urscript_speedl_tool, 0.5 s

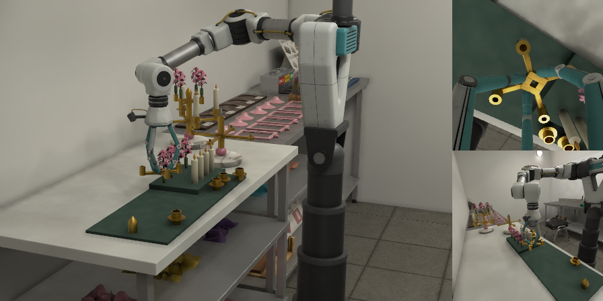R -207 626 2081, -1 100 0, 35 0 93, 23, tips 0 -9 198, 21 10 199, -20 10 199. Base. Camera 728, 0 26 97, 100 0 0

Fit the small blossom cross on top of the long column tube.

speedl(in_tool([-0.006, 0.114, -0.190, 0.00, -0.01, 0.00]), a=5)
rq_move(243)
set_thumb([0.000, 0.000, 0.000])
set_index([-0.002, -0.001, 0.000])
set_middle([0.000, 0.000, 0.000])
set_base([0.000, 0.000, 0.000])
